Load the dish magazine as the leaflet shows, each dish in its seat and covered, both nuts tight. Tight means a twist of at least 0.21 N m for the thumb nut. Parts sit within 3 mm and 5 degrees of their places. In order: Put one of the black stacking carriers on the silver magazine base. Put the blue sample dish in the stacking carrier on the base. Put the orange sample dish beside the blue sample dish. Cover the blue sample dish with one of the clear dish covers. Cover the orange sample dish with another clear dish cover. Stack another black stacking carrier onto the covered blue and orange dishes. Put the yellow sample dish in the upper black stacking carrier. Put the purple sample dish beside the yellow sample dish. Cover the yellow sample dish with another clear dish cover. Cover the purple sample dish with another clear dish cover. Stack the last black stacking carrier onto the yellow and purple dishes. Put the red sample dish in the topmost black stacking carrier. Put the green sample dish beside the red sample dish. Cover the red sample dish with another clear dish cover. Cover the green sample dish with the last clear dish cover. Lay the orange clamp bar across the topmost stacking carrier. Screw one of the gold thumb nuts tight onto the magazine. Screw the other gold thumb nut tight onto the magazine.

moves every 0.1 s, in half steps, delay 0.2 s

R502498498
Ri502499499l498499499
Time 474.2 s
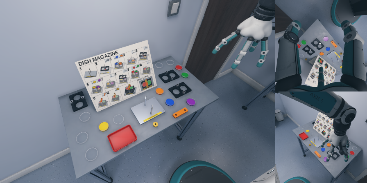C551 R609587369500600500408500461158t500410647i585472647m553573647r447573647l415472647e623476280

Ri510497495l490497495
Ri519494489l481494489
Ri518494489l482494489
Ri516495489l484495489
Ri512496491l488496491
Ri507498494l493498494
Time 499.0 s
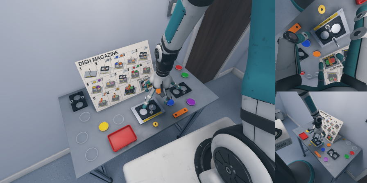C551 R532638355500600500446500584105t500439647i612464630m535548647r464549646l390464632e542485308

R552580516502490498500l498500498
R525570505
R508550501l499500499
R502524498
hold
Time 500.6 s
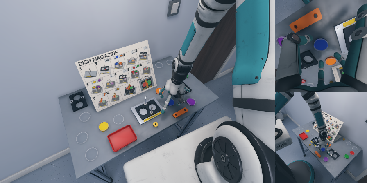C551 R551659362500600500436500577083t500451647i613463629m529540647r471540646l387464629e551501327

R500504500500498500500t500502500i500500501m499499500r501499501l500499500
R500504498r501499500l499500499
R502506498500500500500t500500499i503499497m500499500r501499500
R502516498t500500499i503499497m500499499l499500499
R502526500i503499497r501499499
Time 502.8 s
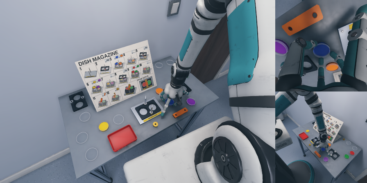C551 R551667362500600500436500576052t500469647i612464630m521529647r479529647l387463629e551507332

Rt500502499m496496499r505495498
R502496498t500503498m495495498r505494497
R502486498t500505498m494495498r506495498
R500474498t500507497m494495497r506495497
R500466498
R500464500
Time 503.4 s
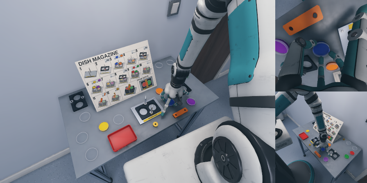C551 R551666362500600500435500576048t500467647i612464630m519526647r482525647l387463629e551506331

R502476500
hold
hold
hold
R500482498
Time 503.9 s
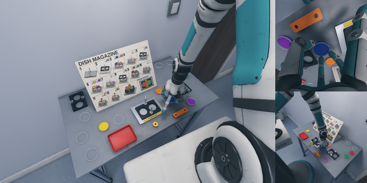C551 R551659362500600500436500576048t500468647i612464630m519526647r482525647l387463629e551501327

R498464496
R480450488500498500500
R457442481500496500500
R432444470500494500500
R413452462500494500500
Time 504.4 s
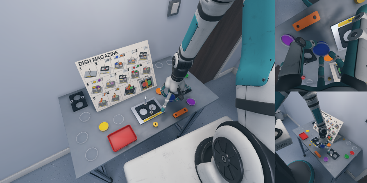C551 R548651361500600500435500576048t500468647i612464630m519526647r482525647l387463629e550496322

R406454459500492500500
R406454459498492502500
R408458457498492502500
R411468460500494502500
R432514470498494502500
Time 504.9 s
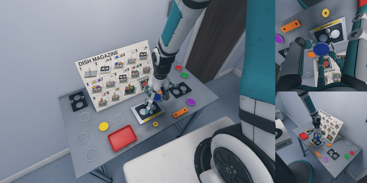C551 R524638351500600500430500571048t500468647i612464630m519526647r482525647l387463629e538485307

R455564481
R479590492
R496588498
R504568498
R504542498
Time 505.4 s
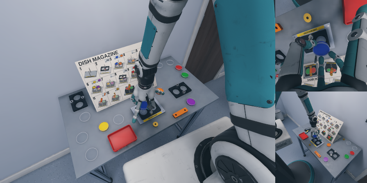C551 R510650345500600499428501569048t500468647i612464630m519526647r482525647l387463629e527490310

R502518498
hold
hold
hold
hold
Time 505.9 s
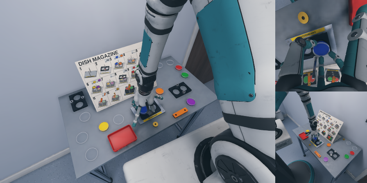C551 R510658345500600500428500569048t500468647i612464630m519526647r482525647l387463629e523498318

hold
R504500502
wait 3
R502506498
R502512498
R502514500502500500500
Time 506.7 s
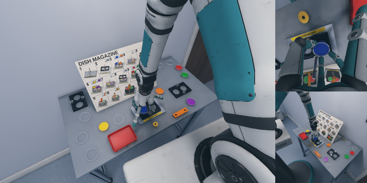C551 R510658345500600500428500569048t500468647i612464630m519526647r482525647l387463629e523498318

R502510500
R504508500
R502508500
hold
R502500500
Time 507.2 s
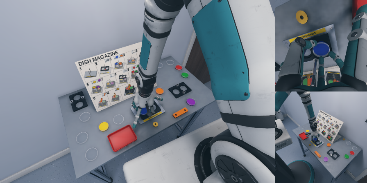C551 R510662345500600500428500569048t500468647i612464630m519526647r482525647l387463629e522501320

Rt500503500m499498500r500499500
Rt500504500r500498500
Rt500492500m506508499r494508499
Rt500486498m507509498r493509498
Rt500488498m508511498r492511498
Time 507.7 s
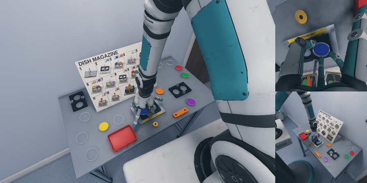C551 R510663345500600500428500569049t500468647i612464630m519527647r481526647l387463629e522501321

Rm504505500r496506500
R502498498500502500500t500499500m501501500r499502500
Rt500501500
R502494500
R502484500
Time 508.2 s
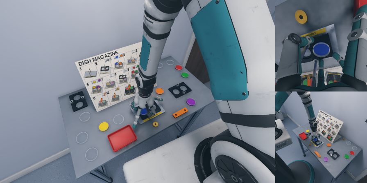C551 R510663345500600500428500569074t500455645i612464630m526536646r474536646l387463629e522502321

R502470500
R504450498
R504428498
R502406500
R507398505500502500500
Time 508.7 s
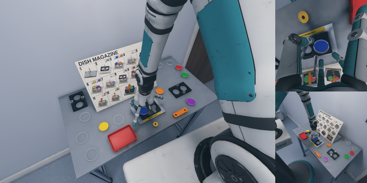C551 R510658345500600500428500570072t500456646i612464630m526536646r474536646l387463629e524496316

R526422533498508500500
R548456563498516500500
R560492583498520500500
R565518591500522498500
R566528593500524498500
